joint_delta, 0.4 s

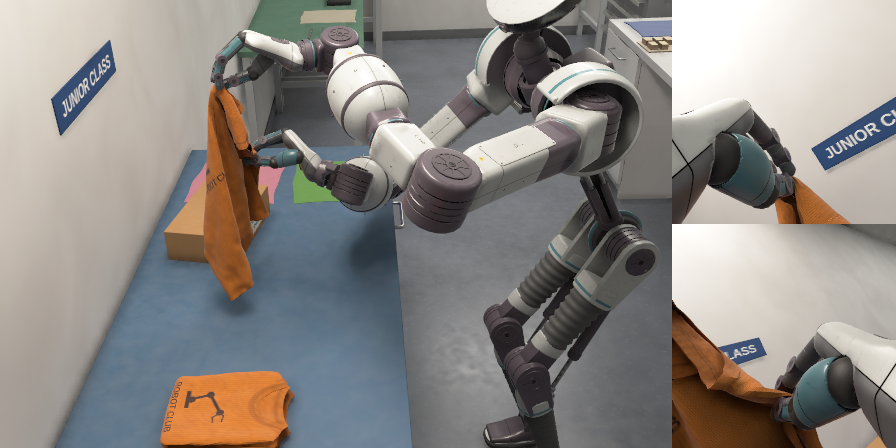R joints 67 14 -56 110 -61 -94 116, 786 -12 1151, 99 -3 -14, 6 -81 59, 0, tips 23 49 155, 31 67 156, 6 63 155. L joints 118 40 -73 116 11 -86 73, 824 95 1377, 80 12 -59, -59 -7 -80, 0, tips 23 -52 153, 31 -70 154, 6 -61 154. Torso joints 455. Base. Camera 759 1588 1892, -9 -86 -51, -99 13 -4

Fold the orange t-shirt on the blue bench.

R514540502568561518394500t502531488i498481492m501490495 L497572515530552596486501t502475489i499515494m501508496
